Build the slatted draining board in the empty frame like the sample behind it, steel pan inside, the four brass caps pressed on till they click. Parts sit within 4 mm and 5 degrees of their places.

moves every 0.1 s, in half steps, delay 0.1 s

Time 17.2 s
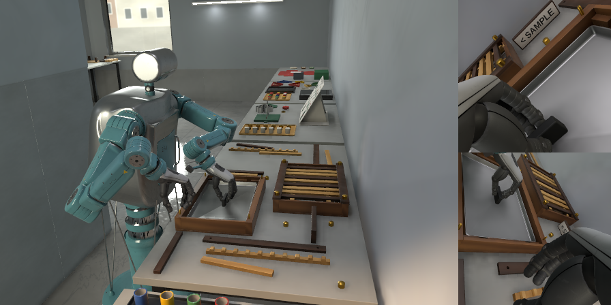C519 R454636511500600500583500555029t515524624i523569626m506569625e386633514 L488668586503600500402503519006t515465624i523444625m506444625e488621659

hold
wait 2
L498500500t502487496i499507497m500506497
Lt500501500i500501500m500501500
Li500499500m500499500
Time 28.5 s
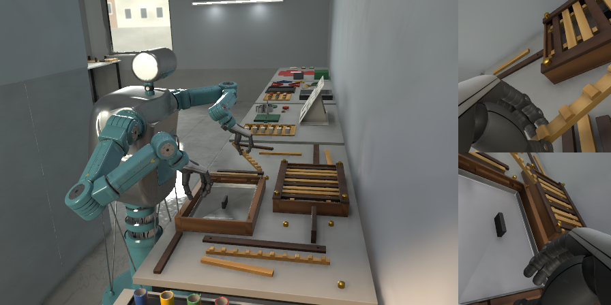C519 R466642544500600500583500555030t515524624i523569626m506569625e388630511 L508649662500600501402500478011t515467624i524442625m507442625e496592726

L476498412498536500500e524498437
L476498412500536500500e521498433
L476498412500536500500e517498432
L476498412498530500500e514498429
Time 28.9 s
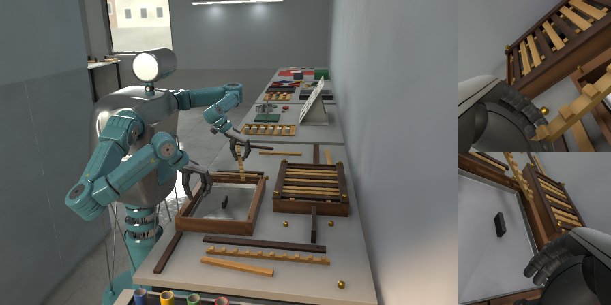C519 R466642544500600500583500555030t515524624i523569626m506569625e388630511 L503649643500600501400500505011t515468624i524442625m506442625e501592711

L478498416498524500500e510500429
L483498431500514502500e506502438
L487500451500506502500e503502452
L493500474
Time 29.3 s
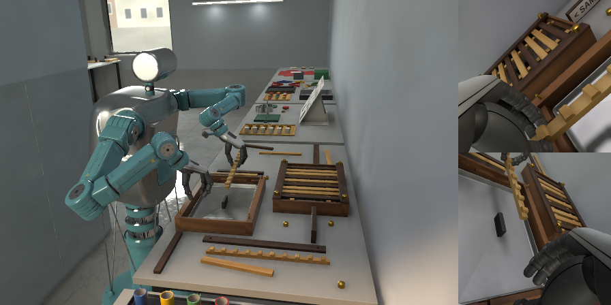C519 R466642543500600500583500555030t515524624i523569626m506569625e388630511 L499649625500600501402499520011t515468624i524442625m506442625e502592697

hold
hold
hold
L500500500 B500499500
